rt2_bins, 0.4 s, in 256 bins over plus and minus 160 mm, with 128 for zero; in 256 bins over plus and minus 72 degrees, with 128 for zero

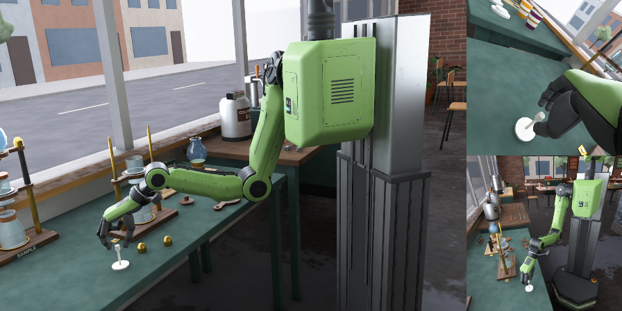R 595 -167 73, 15 0 -99, 99 -3 15, 29, tips 15 25 125, 24 68 125, 6 69 125, -10 40 66. Base. Camera 488 890 595, -22 -94 -28, -97 24 -7

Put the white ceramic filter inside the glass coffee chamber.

0 128 128 128 128 128 128 224 128 132 128 128 124 128 128 124 128 128 128 128 128 128 128
